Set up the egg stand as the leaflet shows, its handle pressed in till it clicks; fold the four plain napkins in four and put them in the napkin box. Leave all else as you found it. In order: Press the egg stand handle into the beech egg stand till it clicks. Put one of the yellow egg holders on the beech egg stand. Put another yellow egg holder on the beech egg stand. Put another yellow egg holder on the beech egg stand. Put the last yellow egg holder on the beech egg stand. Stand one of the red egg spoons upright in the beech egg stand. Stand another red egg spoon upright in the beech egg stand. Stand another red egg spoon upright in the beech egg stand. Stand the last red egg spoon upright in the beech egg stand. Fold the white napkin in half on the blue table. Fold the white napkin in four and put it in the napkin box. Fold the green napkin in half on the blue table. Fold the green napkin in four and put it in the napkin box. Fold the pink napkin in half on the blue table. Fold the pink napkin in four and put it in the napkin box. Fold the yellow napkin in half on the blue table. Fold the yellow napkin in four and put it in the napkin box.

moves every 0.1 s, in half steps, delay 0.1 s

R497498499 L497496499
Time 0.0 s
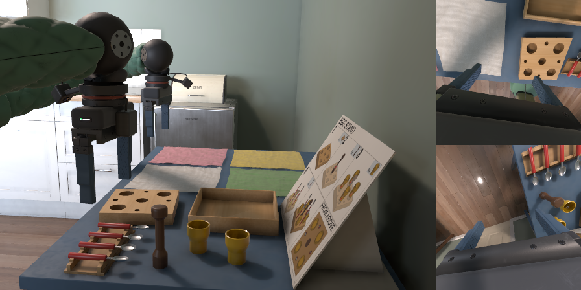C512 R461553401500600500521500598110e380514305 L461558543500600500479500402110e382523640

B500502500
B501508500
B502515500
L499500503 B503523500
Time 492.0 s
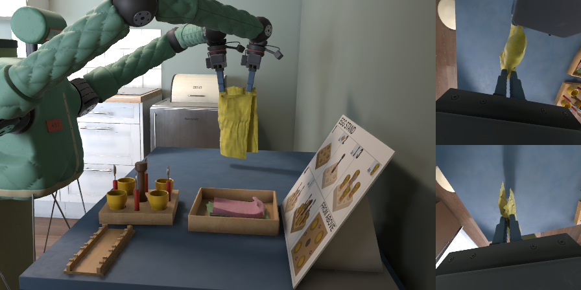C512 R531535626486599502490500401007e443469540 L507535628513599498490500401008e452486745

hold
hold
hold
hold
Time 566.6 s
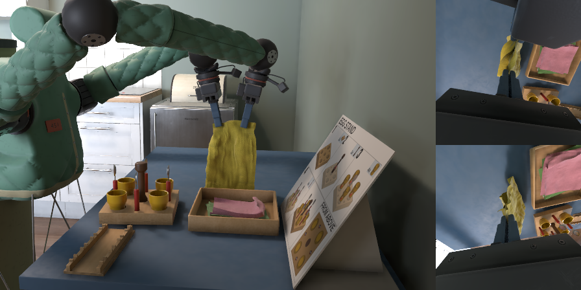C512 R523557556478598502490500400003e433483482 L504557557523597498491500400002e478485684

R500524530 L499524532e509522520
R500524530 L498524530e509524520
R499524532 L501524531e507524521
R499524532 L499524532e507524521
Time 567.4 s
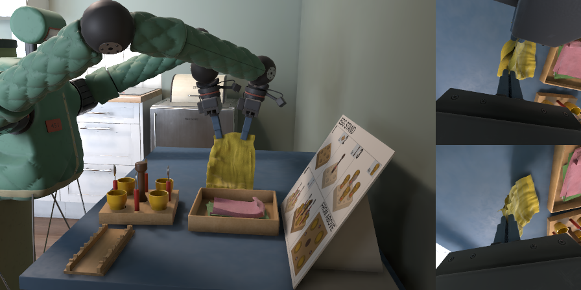C512 R524568569478598502490500400003e440487490 L505568571523597498491500400002e479490696

R501522531 L499520532e504522523
R501522531 L501518531e505522522
R499522532 L501520531e505524522
R499520532 L498522530e505526522
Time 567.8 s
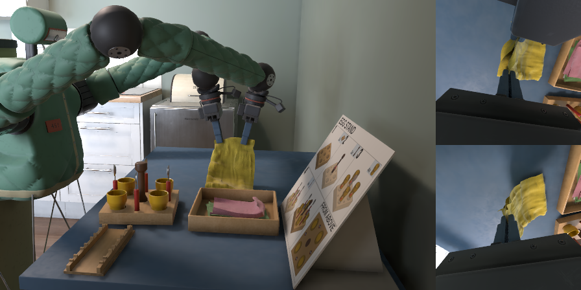C512 R525573576478598502490500400003e443489495 L506573578523597498491500400002e478493702

R499522532 L499524532e504524523
R501522531 L501522531e503522521
R500524530 L498522530e503524521
R500522530 L500522530e503524521
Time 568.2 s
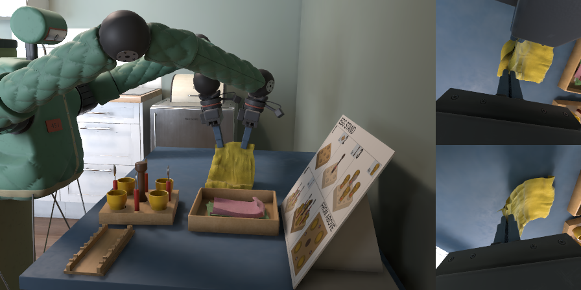C512 R525579583478598502490500400003e447492500 L506579585523597498491500400002e477496709

R500520530 L500522530e503524519
R500522530 L498524530e503524521
R500522530 L498522530e501524522
R500522530 L500520530e501524522
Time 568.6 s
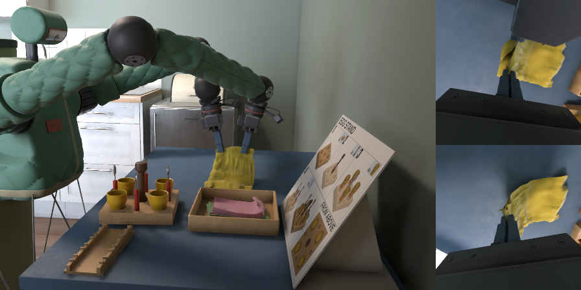C512 R526584590478598502490500400003e450495505 L507584592522597498491500400002e477499715

R500520530 L501520531e501524522
R499520532 L499522532e500522521
R499520532 L499520532
R499520532 L499518532
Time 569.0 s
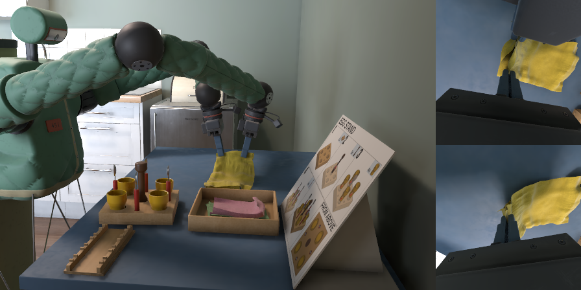C512 R526589597478598502490500400003e453497510 L507589599522597498491500400002e475502721

R500518534 L499518532
R499516532 L499518532
R499516532 L499516532
R500516534 L499516532
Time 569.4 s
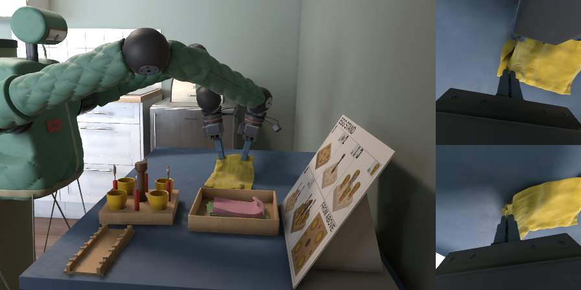C512 R527594605478598502490500400003e456500516 L508594607522597498491500400002e473505727

R500516534 L500516534e493518524
R500516534 L500516534e493518524
R500514534 L500514534e492520527
R500514534 L500516534e493520524
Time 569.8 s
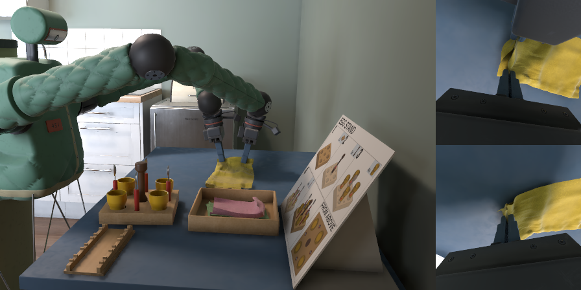C512 R527598612478598502490500400003e459503522 L508598614523597498491500400002e471508734

R501514531 L500514530e494518522
R500512525 L500510525e494518519
R500506516 L501506518e497514511
R499502510 L499502510
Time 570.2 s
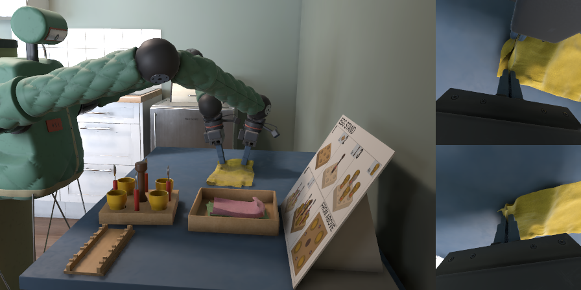C512 R528601618478598502490500400003e460506527 L509601620523597498491500400002e468510739

L497498504
R498498501
L497498499
hold
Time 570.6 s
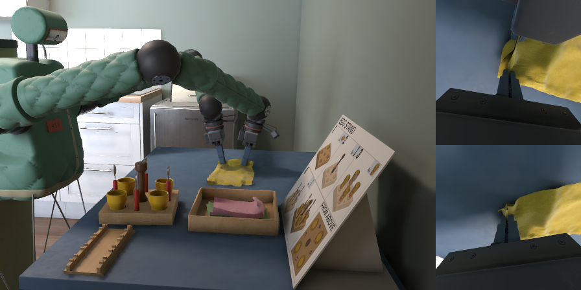C512 R528602620478598502490500400003e461506527 L509602621523597498491500400002e468510739

hold
hold
R498496496 L498498496
R499496494 L497498495
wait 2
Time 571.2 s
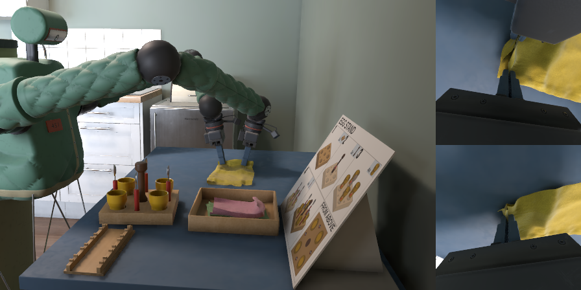C512 R528602619478598502490500400003e461506527 L509602621523597498491500400002e468510739

hold
R497498499 L499500498
R497500499500500500510 L500504500499502503510
R496504500 L501508502
R496506505501500502524 L501510506500502500525
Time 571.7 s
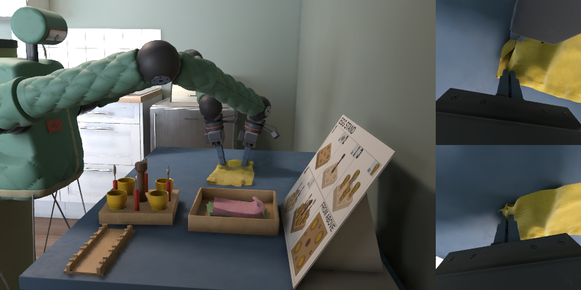C512 R528602619478598502490500400004e461507527 L509602621521598498490500401002e468511739

R497504511 L500504509
R499498514500500500512 L501500513500500500513
R499496519 L499498519
R498498522500500500505 L499498523500500500504
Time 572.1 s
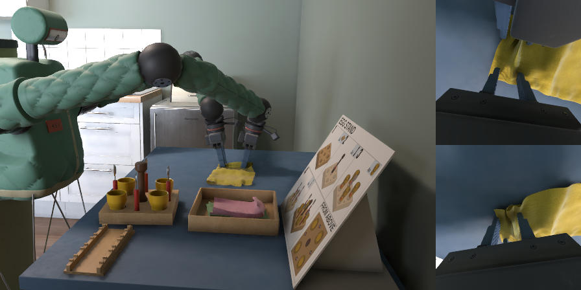C512 R528603622477597502490500400039e462508530 L510604624522598497489500401040e467513742

R498498522 L500496521
R501496518 L501496518
R500494509 L500494509
R499490503 L499490503
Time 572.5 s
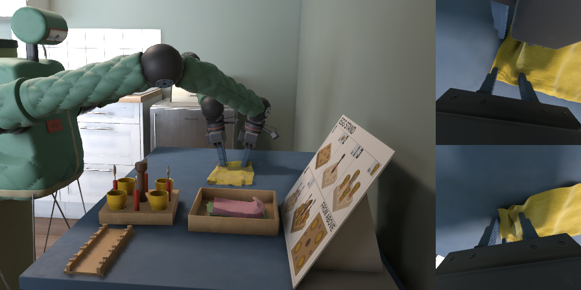C512 R528603626477597502490500400044e462509533 L510604628522598497489500401044e465514746

R497486499 L499484498e503496494
R496482497 L496480497e502492495
R496476497 L496476497
R498472496 L496474497
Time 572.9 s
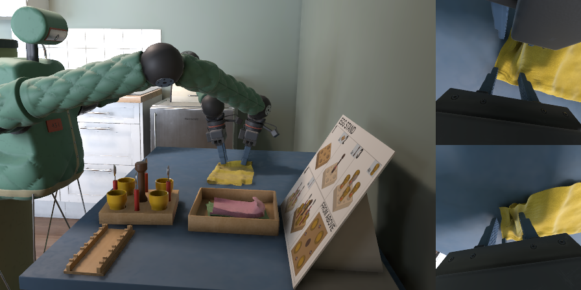C512 R528601626477597502490500400044e462507533 L510601628522598497489500401044e464511746

R499470498 L498472496
R498472496 L498474496
R496478497 L499478498
R496486497 L499484498
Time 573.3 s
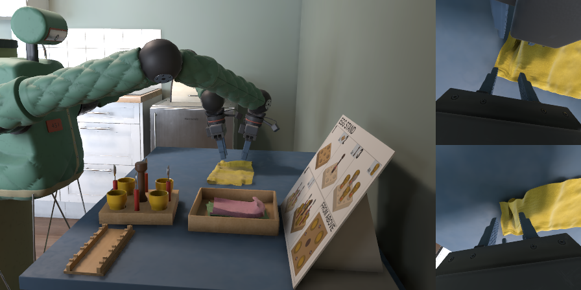C512 R528596626477597502490500400044e461504532 L510596628522598497489500401044e463510746

hold
R499496498
hold
hold
